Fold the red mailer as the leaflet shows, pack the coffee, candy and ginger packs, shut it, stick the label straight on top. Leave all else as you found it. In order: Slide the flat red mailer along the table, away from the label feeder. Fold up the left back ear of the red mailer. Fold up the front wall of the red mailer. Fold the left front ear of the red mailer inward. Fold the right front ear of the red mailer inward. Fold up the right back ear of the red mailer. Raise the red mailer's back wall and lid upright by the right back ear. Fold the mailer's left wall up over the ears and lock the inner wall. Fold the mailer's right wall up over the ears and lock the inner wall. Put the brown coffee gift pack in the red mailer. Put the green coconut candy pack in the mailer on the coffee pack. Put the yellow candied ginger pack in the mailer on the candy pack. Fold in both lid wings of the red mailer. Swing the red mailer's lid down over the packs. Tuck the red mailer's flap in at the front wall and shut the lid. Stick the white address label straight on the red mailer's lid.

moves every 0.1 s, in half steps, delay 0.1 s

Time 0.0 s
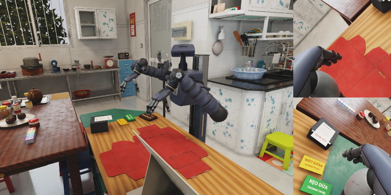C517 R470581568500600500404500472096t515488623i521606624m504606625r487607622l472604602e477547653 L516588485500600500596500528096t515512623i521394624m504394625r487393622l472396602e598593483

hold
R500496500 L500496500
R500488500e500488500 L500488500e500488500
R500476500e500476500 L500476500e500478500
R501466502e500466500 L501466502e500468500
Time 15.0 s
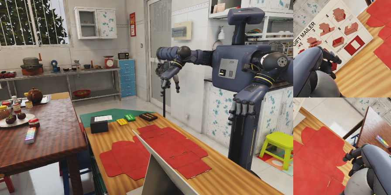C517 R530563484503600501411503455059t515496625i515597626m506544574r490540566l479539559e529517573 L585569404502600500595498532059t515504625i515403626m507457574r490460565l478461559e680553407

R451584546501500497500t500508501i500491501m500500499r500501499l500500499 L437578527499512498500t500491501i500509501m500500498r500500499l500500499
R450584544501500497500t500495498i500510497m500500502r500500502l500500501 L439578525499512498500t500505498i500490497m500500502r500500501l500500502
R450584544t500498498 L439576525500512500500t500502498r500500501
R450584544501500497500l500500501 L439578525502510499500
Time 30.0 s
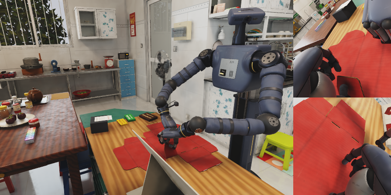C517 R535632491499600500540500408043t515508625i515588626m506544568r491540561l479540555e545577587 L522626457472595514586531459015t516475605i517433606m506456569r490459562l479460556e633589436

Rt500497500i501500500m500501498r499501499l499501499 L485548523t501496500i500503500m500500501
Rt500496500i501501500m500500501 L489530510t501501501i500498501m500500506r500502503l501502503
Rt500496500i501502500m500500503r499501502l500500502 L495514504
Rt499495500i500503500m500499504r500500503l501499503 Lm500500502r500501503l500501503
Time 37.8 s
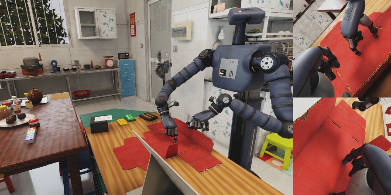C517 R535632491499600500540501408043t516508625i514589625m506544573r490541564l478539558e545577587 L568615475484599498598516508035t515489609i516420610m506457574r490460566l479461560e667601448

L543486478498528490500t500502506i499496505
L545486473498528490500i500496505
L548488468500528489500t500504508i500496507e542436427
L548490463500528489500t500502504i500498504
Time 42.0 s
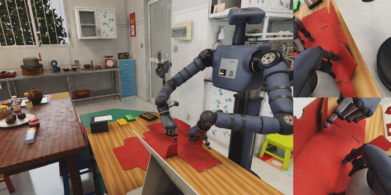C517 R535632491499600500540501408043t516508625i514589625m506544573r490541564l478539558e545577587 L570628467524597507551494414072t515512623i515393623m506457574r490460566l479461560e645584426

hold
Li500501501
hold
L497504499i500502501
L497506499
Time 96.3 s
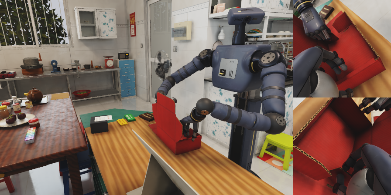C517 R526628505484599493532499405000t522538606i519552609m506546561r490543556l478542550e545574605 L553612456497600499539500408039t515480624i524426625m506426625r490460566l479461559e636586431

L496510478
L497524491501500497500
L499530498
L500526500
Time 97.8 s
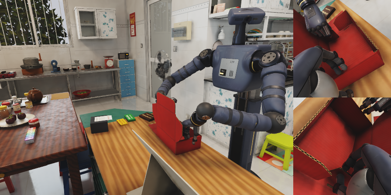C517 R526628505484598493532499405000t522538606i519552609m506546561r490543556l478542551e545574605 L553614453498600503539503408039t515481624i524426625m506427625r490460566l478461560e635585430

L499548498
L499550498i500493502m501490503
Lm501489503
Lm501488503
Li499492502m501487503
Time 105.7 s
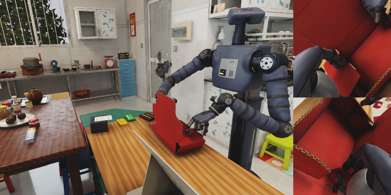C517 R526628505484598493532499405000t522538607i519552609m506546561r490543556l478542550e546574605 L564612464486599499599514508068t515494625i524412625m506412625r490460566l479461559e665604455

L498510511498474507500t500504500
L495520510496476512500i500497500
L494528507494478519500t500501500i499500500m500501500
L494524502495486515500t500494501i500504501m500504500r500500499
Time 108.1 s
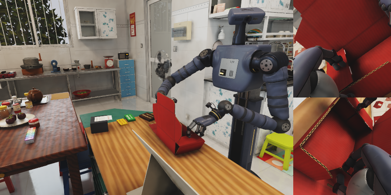C517 R526628505484598493532499405000t522538607i519552609m506546561r490543556l478542551e545574605 L562618466466594490589535530057t515489624i523417625m506416624r490459561l478460555e676607471

L492514501503516484500t500502500i501498500m500498501
L489514506505518479500t500503500i501497500r500500502l500500502
L490516508506520475500m501497501r500500502
L490518508506522475500t500503500i501498500m502496502
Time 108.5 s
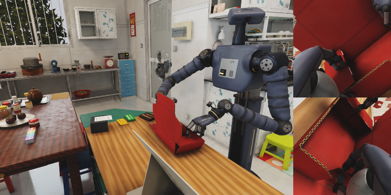C517 R526628505484598493532499405000t522538607i519552609m506546561r490543556l478542550e545574605 L562617466472596494593529521060t515491624i523415625m505416624r490459563l478460558e672606464

L491522510506520475500t500501500i501498500m502496502r500500502l500501501
L491524510506520475500t500502500i501497500m502494502r500501501
L493526509506520475500t500501500i500498500m502495503
L493530509505518473500t500502500i500498500m503493504l501500500
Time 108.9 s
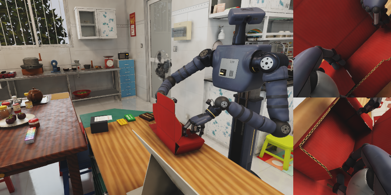C517 R526628505484598493532499405000t522538607i519552609m506546561r490543556l478542550e546574605 L560616467483599499598517509066t515494624i524412625m505414623r490459566l478461559e664605456

L492534507506512464500t500502500m503493504
L492540507508508457500t500502500m503492505
L494546507506504459500m504490505
L500550506506500464500i500499500m504487506
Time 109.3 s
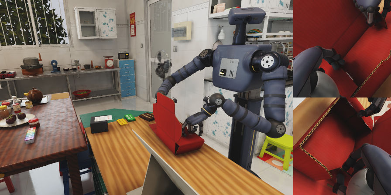C517 R526628505484598493532499405000t522538607i519552609m506546561r490543556l478542550e545574605 L559615468498600501600502502069t515497624i524410625m505415621r490460566l479461559e653603452

L504554505507498466500t499500500m505483507
R499514498 L506556504507500468500m505482508
L510558505507500472500
L513558506m504480508
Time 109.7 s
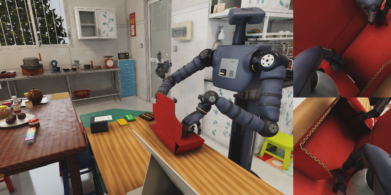C517 R526628505484598493532499405000t522538607i519552609m506546561r490543556l478542551e545574605 L557615468509600502599491504068t515498624i524410625m506419620r490460566l479461559e645602452

Lm504479508
Lm504478508
L514554503t500499500m504477508
R497514497 L514542503505502485500
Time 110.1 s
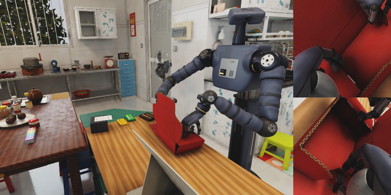C517 R526628505484598493532499405000t522538607i519552609m506546561r490543556l478542551e545574605 L557615468510599502599489505068t515498624i524410625m506420619r490460566l479461559e644602452

L513530502503502490500m504477508
R497512497 L513516500502502495500
R495512498 L508508497504504499500m503478505
L501510491503516497500
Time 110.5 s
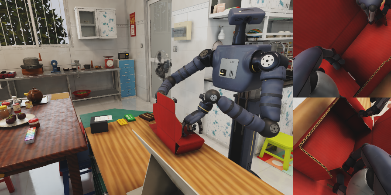C517 R526628505484598493532499405000t522538607i519552609m506546561r490543556l478542550e545574605 L559614468507600501600493505070t515497624i524410625m507413625r490460566l479461559e647602452

L497512486501530491500m502482501
L494514483501538491500m501485500
L495516481501538491500m500487499
L496516482499538492500
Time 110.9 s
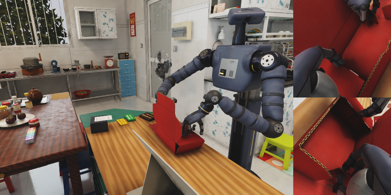C517 R526628505484598493532499405000t522538607i519552609m506546561r490543556l478542550e545574605 L559613465507600499598493484074t515497624i524410625m509406627r490460566l479461559e648600447

L496516482499538492500t500501500i500499500m499490499
L495516481501536496500m498492499
L497516480504534501500t500502500i500498500m497493500
L499518479506534504500m497496500
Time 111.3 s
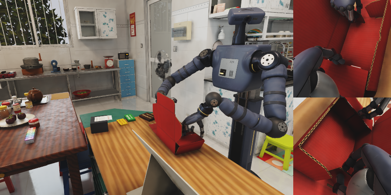C517 R526628505484599493532499405000t522538607i519552609m506546561r490543556l478542550e545574605 L558613462506600496590493458078t515498624i524409625m509399625r490460566l479461559e646596440

L499518479507534506500m497500501
L496516482507532508500m498504501
L495516485510530511500t500499500i499501500m499502500
L495518487516526515500m500511500
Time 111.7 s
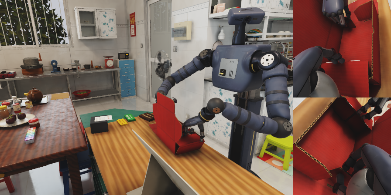C517 R526628505484599493532499405000t522538607i519552609m506546561r490543556l478542550e545574605 L558615459498600501578502437082t515499624i524407625m506397625r490460566l479461559e649594437

L496520489517520517500t501492501i499505501m501503501
L497516492510512511500t501484500i499509501m501507501r500500498l500500498
Lt501479500i499512501m500509501r500500497
Lt500487499i499511500m500506500l501500497
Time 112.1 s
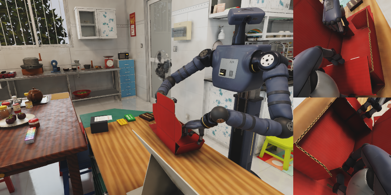C517 R526628505484599493532499405000t522538607i519552609m506546561r490543556l478542550e545574605 L557617458488599512569517429071t515491625i524408625m506401626r490460565l479461558e652594436

Lt500496500i500507500m500504500r500500497
Lt501498500i500504500m500502500r500500497l501500498
Lt501496500i500505500m500504500l500500498
L496510501499498496500t501493499i500506500m500505500r500500497l500500498
L495510504499496496500t501488499i500509500m500507500l500500498
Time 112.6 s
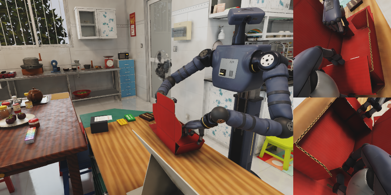C517 R526628505484599493532499405000t522538607i519552609m506546561r490543556l478542550e545574605 L557617458488599512569517429070t515491625i524410625m506401625r491460561l479460555e652594436

L494512507497496497500t502476497i499513500m499512500r499499498l500499498
L493512509497496497500t504466494i499517500m499517500
L493514509498496494500t505463493i498518500m499517500r499499499l500499499
L491514510498496494500t506462492m499517499r500499498l500499499
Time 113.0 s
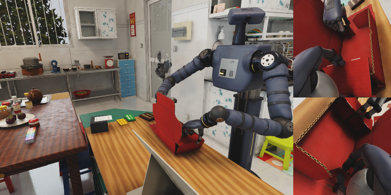C517 R526628505484598493532499405000t522538607i519552609m506546561r490543556l478542550e545574605 L556617459488599511571516431067t513491624i524413625m507404625r490460558l479459553e652595437

L491518510496494495500t507461491i498518499m499518499
L489520510496492495500t507461491r500499499l500499499
L488522509495492493500t508462491r500499499
L489520506495492493500t510465492i497519498m497520498
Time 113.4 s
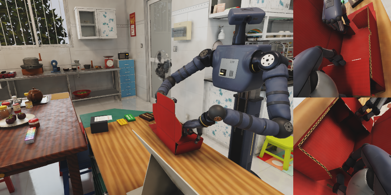C517 R526628505484598493532499405000t522538607i519552609m506546561r490543556l478542550e545574605 L555618461490599509573513433063t511487624i525414626m508404625r490459557l478458552e651595438

Lt506466492m497518499r500499499l500500499
L494520500496494495500t506467493m497517499r500499499
Lt506469494i497516499m498515499
Lt506471495i497515499m498514500
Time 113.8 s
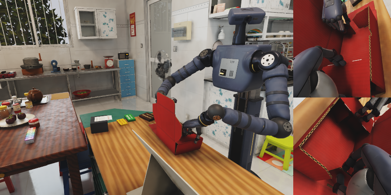C517 R526628505484598493532499405000t522538607i519552609m506546561r490543556l478542550e545574605 L555618461491599508574512434062t510487624i525415625m509405625r490457556l478458551e650595438

Rt501522483i505481485 L494518500t506476497i498512500m498511500
L492518503495502493500t506482498i498509500m497508500
L492516507492508490500t504489499i498505500m498505500
L491514510490512489500t501496500i500501500m500501500
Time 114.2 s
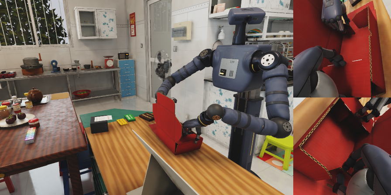C517 R526628505484598493532499405000t522539607i519552609m506546561r490543556l478542550e545574605 L555618461492599507573511432063t511489624i525416625m508405625r490457556l478458551e649595438

R497512499 L491514510490510489500t504494500i499502500m499502500r500502510l501503509
L495518508491504488500t504484499i499506500m499505500r500502509l501502507
L495522508491498488500t504472496i498511499m499510500r500501505l501501504
L494526507490494489500t505458491i498517498m499516499r500499498l500499498
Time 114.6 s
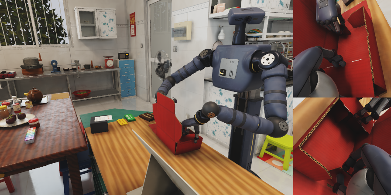C517 R526628505484598493532499405000t522539607i519552609m506546561r490543556l478542550e545574605 L554617462496600503569505428066t512493624i524417625m507408624r490459564l479461557e645594437

L494528507489494487500t506452488i498519498m499518499r500500497
Lr500500497l501499498
Lr500500497l501499498
Lt507454489i498516499m498516500l500499498
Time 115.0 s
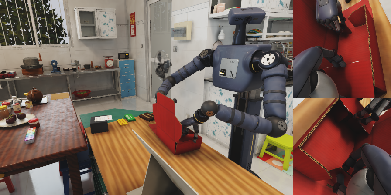C517 R526628505484598493532499405000t522539607i519552609m506546561r490543556l478542550e545574605 L553617463497600502571503430063t511493624i525419624m508409623r490459560l479459555e643593438

Lt507458491i498515499m498515500r500499497l500500498
Lt505471497i498510500m499510501r500500499l500500499
L498522501495502491500t501492500i500503500m500503500r500500501l500500501
L498516501496504495500t500501500i500499500m500499500
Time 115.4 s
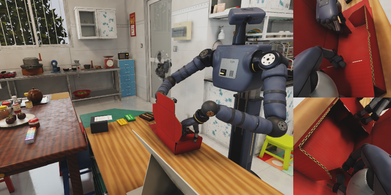C517 R526628505484598493532499405000t522539607i519552609m506546561r490543556l478542550e545574605 L553617463497600502571504430064t510493624i525419624m508409624r490459558l479459552e644594438

L497510499499506498500t500502500i500498500m500498500
L499506498502506499500t504495500i499501501m499501502r500501507l501502506
Lt505486500i499505501m499506502r500501505l501502505
L497506503497498497500t505474498i499511500m499512500r499500502l500501502
